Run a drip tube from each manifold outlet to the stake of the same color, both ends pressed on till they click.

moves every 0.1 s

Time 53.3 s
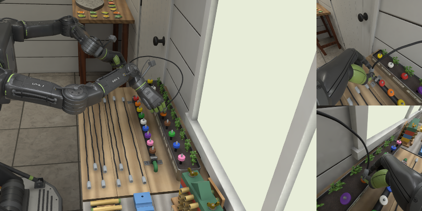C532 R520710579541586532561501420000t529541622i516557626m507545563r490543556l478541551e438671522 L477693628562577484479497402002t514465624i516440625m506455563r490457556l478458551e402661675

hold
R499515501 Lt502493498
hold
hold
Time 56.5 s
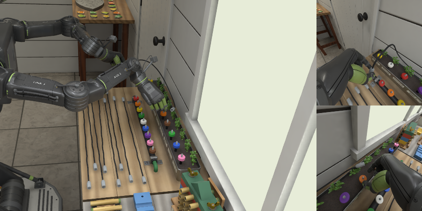C532 R519706578535589529561502421016t515525624i515568625m507544574r490540566l478539560e439668523 L477693629562577484479497402002t516465624i516440625m506455563r490457556l478458551e402661675

hold
Lt499493498
R499496500498499500500t500503500i501497500
R499492500495496500500t501511498i502490498m500500498r500500498l501501498
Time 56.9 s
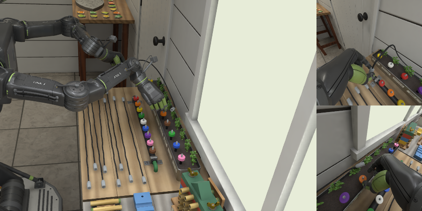C532 R519706578535589528561501421016t515526624i515568625m507544574r490540566l478539560e439668523 L477693629562577484479497402002t515465624i516440625m506455563r490457556l478458551e402661675

R499486501491493500500t500505499i501496499m499500500r500500499l501500500
R499482501487491499500t501511497i501489497m500500497r500500498l500501498
R501483502486490499500t499494501i498505501m500500501r500500501l500500501
R505489502485489500500e500487511
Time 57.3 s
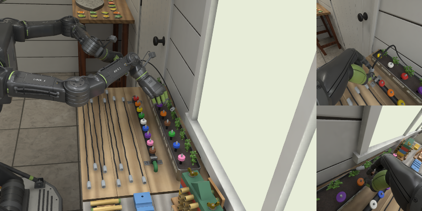C532 R519700578533593516571488430002t516535622i516559623m506544572r490540565l479539558e439664525 L477693629562577484479497402002t514465624i516440625m506455563r490457556l478458551e402661675

R508493502485489500500t499492502i499508502
R509496502485489499500
R510498502485489499500
R510497502485489499500
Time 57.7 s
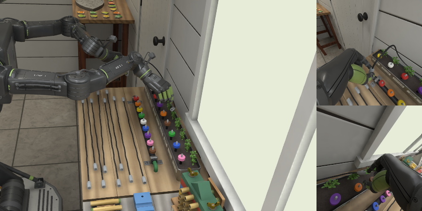C532 R523698578531595502580475445013t515527624i515567625m506544574r490540566l479539560e439660530 L477693629562577484479497402002t514465624i516440625m506455563r490457556l478458551e402661675

R509497502485490499500
R509497502485490499500
R509497502486490499500 Lt501493498
R508498501487490499500
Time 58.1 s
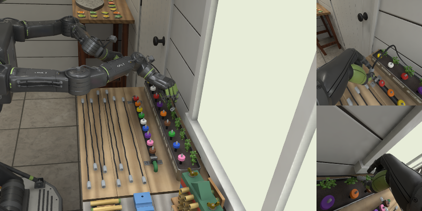C532 R528698579533593485587464466013t515527624i515567625m506544574r490540566l479539560e439659536 L477693629562577484479497402002t514465624i516440625m506455563r490457556l478458551e402660675

R506499501490492500500
R504498500493494500500
R501498500495497499500
R500499499498499499500
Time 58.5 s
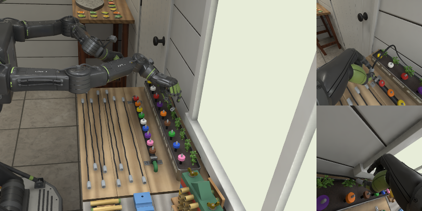C532 R531697579535590475590460481013t515527624i515567625m506544574r490540566l479539560e438659538 L477693629562577484479497402002t515465624i516440625m506455563r490457556l478458551e402660675

hold
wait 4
R498499499
hold
hold
